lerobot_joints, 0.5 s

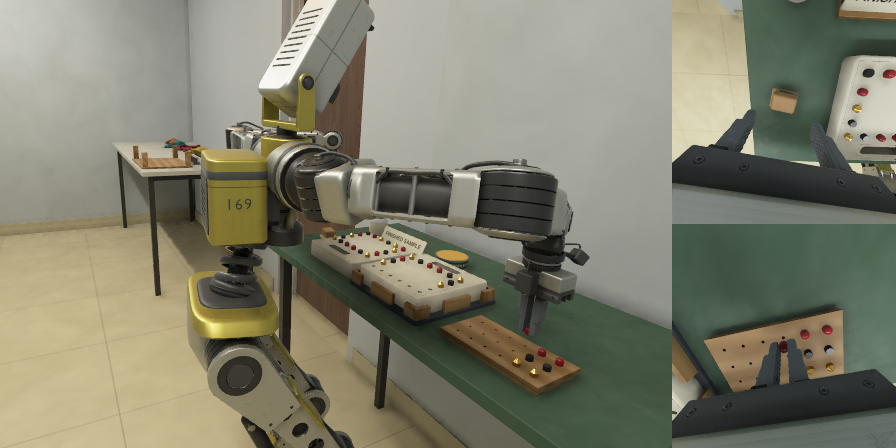R joints 106 64 -117 104 -86 76 -153, 425 -326 47, 0 0 -100, 19 -98 0, 11. L joints 78 99 -75 119 93 -92 21, 303 436 109, 0 0 -100, 0 -100 0, 76. Torso joints 351. Base. Camera -187 -879 429, 35 90 -27, 93 -35 5
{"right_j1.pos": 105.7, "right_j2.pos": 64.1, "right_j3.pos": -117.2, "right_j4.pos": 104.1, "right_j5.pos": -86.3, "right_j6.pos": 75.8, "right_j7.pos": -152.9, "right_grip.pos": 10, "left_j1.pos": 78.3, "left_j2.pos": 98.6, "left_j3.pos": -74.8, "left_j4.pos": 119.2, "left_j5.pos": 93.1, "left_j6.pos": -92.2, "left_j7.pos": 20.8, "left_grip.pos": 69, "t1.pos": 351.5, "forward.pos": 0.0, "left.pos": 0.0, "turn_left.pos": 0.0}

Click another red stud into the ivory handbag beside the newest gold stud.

{"right_j1.pos": 110.0, "right_j2.pos": 61.6, "right_j3.pos": -113.5, "right_j4.pos": 112.7, "right_j5.pos": -83.2, "right_j6.pos": 81.3, "right_j7.pos": -142.1, "right_grip.pos": 0, "left_j1.pos": 78.3, "left_j2.pos": 98.5, "left_j3.pos": -74.7, "left_j4.pos": 119.1, "left_j5.pos": 93.2, "left_j6.pos": -92.4, "left_j7.pos": 20.8, "left_grip.pos": 69, "t1.pos": 350.6, "forward.pos": 0.1, "left.pos": 0.1, "turn_left.pos": 0.0}
